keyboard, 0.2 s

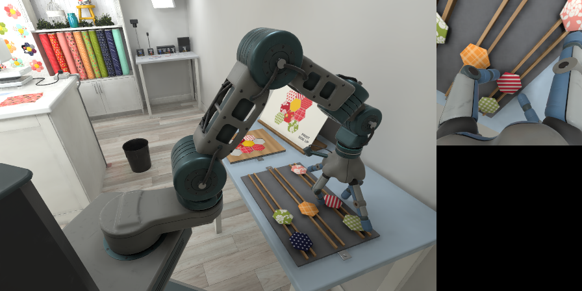R 326 498 490, 0 100 0, 97 0 22, 59, tips 0 -39 157, 124 0 139, 0 39 157, -124 0 139. Base. Camera 526, -2 52 85, 100 4 0

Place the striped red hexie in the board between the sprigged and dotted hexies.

> f7 x1
